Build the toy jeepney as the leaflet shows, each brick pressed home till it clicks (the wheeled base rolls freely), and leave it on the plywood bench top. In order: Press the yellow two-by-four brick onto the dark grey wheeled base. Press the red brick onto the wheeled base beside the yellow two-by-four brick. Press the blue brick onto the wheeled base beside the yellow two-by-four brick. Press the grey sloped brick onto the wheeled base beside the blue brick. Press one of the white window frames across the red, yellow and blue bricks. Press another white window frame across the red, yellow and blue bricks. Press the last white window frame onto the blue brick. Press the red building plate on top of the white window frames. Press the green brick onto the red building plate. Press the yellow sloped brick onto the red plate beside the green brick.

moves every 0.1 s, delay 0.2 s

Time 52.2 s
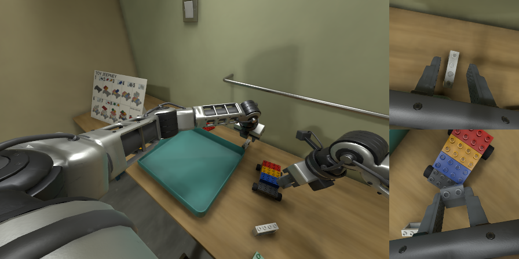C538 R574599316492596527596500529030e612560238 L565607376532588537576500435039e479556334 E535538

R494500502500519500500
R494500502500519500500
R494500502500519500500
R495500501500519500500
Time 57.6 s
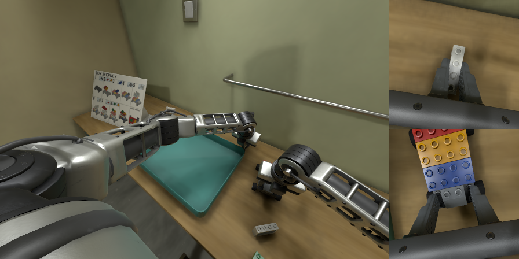C538 R568613319513596526589500455046e601569246 L565618376531588537576500435014e480561333 E535538

R508467493 L507466483500499499500
R520474483 L512466472501497499500
R531488473 L516472464500496499500
R537495468499500501500 L519474459500496499500
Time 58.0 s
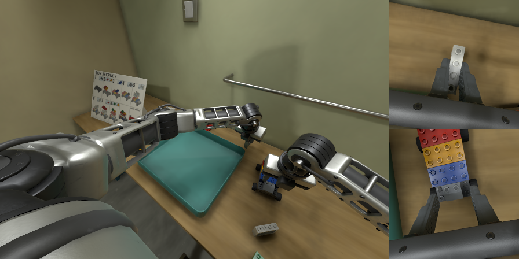C538 R569602317513596526589500455046e604565246 L566607373532587537576500435014e479557334 E535538

R537498467 L518476458500496499500
R537499467 L515481458500495500500
R537499468 L513487458499493500500
R536498470499500500500 L513494457499492501500
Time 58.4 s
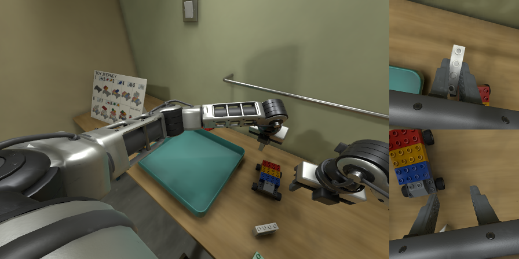C538 R584598304512596525589500455046e614562231 L574595356531586540580499440014e485553333 E535538

R532499472 L512503456500492502500
R525499479 L508513464500493502500
R516500486 L503521476499493501500
R507500493 L500523489
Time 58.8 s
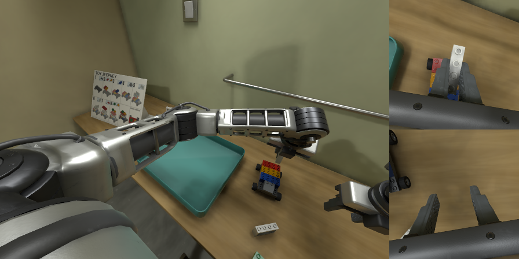C538 R600598291512596525589500455046e621559213 L580592337525587542586500449014e496553328 E535538

R502500498 L499520497
L500512500
hold
L500500500
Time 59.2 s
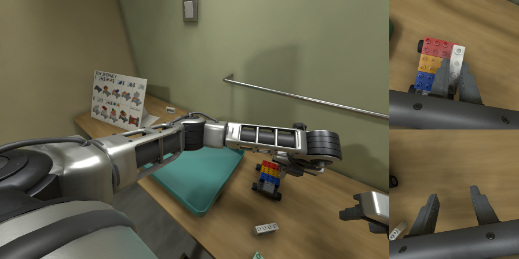C538 R604598288512596525589500455046e622557207 L581601331522588543589500455014e499557325 E535538

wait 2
L499503500
L498506500
L499507500
L500505500
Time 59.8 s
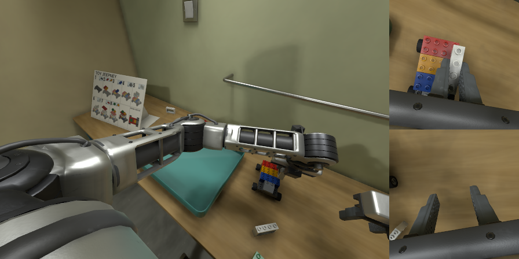C538 R604598288512596525589500455046e622557207 L581602331522588543589500455014e498558324 E535538

hold
L501502499
L500502500
L499503500
